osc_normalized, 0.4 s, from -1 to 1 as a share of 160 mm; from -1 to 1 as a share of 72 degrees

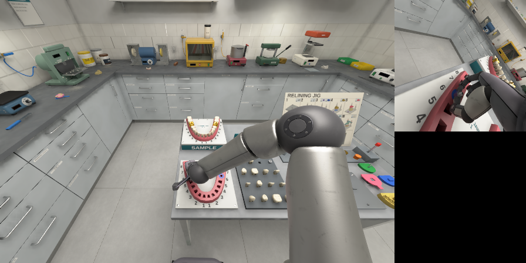R 446 40 12, -1 1 -100, 95 31 -1, 3, tips 14 27 90, 18 47 92, 6 37 53, -9 36 47. Base. Camera 135 1 567, 74 1 -67, 2 -100 0

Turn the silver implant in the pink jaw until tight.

[-0.020, -0.003, 0.001, -0.003, 0.000, -0.674, 1.00, 0.000, 0.000, 0.000, 0.000, 0.000, 0.000, 0.000, 0.000, 0.000, 0.000, 0.000, 0.000, 0.000, 0.000, 0.000]
